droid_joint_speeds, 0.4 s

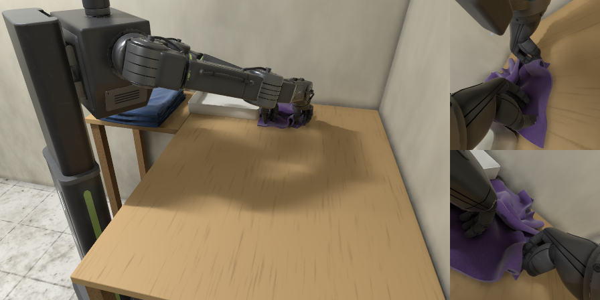R joints 71 25 -91 47 86 -35 -4, 694 -177 14, 0 0 -100, 90 44 0, 2, tips 14 36 101, 17 50 105, 3 51 104, -11 48 102, -23 49 92. L joints 69 -5 -93 53 37 -60 70, 613 -96 16, 0 0 -100, -100 7 0, 24, tips 13 -22 105, 17 -59 106, 3 -58 106, -10 -57 102, -23 -58 92. Torso joints 720. Base. Camera -236 -897 612, 52 66 -54, 79 -61 0

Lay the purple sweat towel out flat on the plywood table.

[0.00, 0.01, 0.00, 0.02, -0.01, 0.00, 0.01, 1.00, 0.003, 0.015, -0.013, 0.000, -0.011, -0.007, 0.000, -0.008, -0.003, 0.000, -0.007, 0.000, 0.000, -0.008, 0.000, 0.04, 0.04, 0.03, 0.10, 0.01, -0.08, 0.00, 1.00, 0.002, -0.032, -0.008, 0.000, 0.023, -0.006, 0.000, 0.014, -0.004, -0.001, 0.006, 0.000, 0.000, 0.005, 0.000, 0.000, 0.000, 0.000, 0.000]
